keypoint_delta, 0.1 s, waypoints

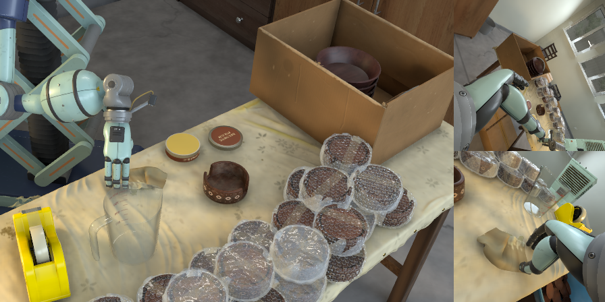R -159 1044 1077, 0 100 -1, 5 -1 -100, 41, tips 17 19 125, 21 76 126, 4 75 125, -13 76 122. L -65 698 1681, -2 12 -99, -92 -39 -3, 96, tips 15 12 123, 21 -106 124, 4 -106 125, -13 -107 122. Camera 1061, 6 66 75, 100 -9 0

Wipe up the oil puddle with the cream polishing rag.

R501486500491499512507499489t497493500i500505500m500506501r500505500 L500500500499499500499499500
